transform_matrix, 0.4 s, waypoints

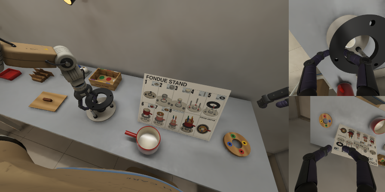R 388 -241 1193, 24 0 -97, -33 94 -8, 27, tips 0 -22 146, 0 22 147. L 364 449 893, -1 0 -100, 96 -28 -1, 31, tips 0 23 145, 0 -24 146. Base. Camera 89 27 1463, 60 21 -77, 33 -94 0
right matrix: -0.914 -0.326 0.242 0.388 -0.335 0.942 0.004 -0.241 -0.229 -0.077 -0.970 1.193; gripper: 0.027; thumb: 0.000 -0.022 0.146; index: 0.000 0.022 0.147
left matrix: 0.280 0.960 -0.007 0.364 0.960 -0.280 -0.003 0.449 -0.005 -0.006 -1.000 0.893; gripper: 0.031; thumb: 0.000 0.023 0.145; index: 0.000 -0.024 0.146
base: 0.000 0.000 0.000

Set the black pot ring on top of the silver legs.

right matrix: -0.914 -0.326 0.242 0.388 -0.336 0.942 0.004 -0.241 -0.229 -0.078 -0.970 1.193
left matrix: 0.273 0.962 0.025 0.365 0.962 -0.273 -0.010 0.449 -0.003 0.026 -1.000 0.899; gripper: 0.015; thumb: 0.000 -0.003 0.134; index: 0.000 0.013 0.128
